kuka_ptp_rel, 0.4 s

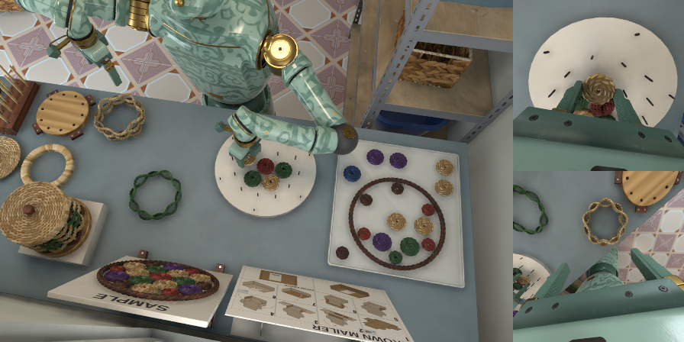R joints 148 51 -86 119 -101 135 -137, 397 -210 281, 1 0 -100, -33 -94 0, 110. L joints 86 59 -59 137 141 -135 21, 406 237 66, 1 1 -100, -97 26 0, 57. Torso joints 154. Base. Camera 872 471 1140, -37 -16 -92, -38 93 -1

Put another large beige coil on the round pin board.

L: PTP_REL {A1 -1.54, A2 -0.04, A3 0.26, A4 -0.24, A5 -1.70, A6 0.38, A7 -0.91}
L: GRIP(48.5)
